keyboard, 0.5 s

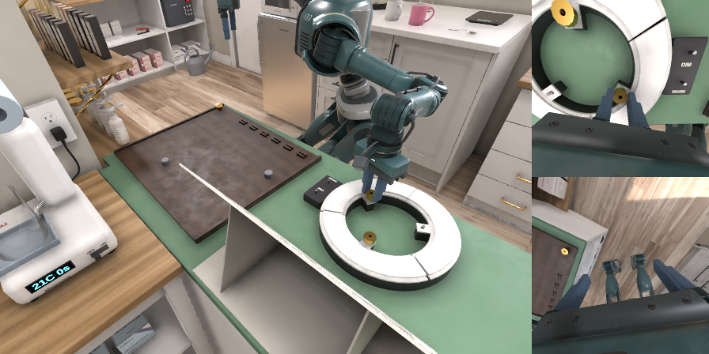R -154 325 1251, 0 100 0, 11 0 99, 110. L 223 503 516, -1 100 -1, -50 0 86, 24. Base. Camera 559, -3 65 76, 100 5 0

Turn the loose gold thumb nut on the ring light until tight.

L> a1 e62 l1 x24
